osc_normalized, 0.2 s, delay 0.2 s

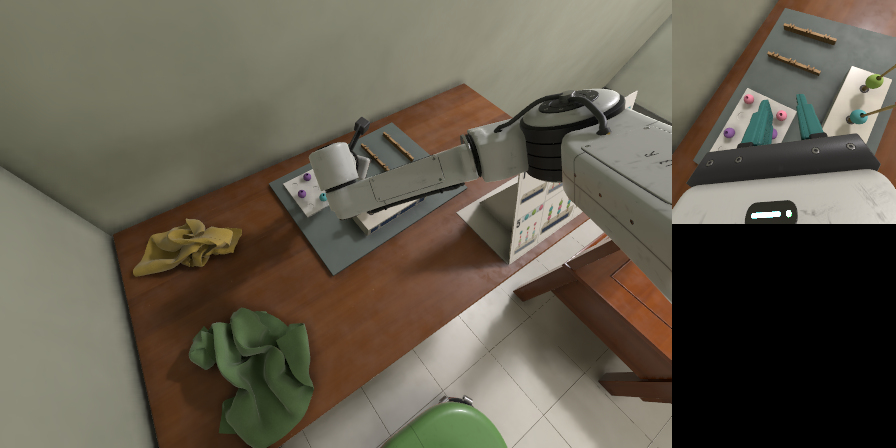R 899 -129 137, 46 -56 -69, -77 -63 0, 35. Base. Head -30 60. Camera 500 162 667, 43 -25 -87, -50 -87 0

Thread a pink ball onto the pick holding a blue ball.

[0.035, -0.001, -0.134, 0.001, 0.002, -0.018, 0.25, 0.000, 0.000, 0.000, 0.000, 0.000]
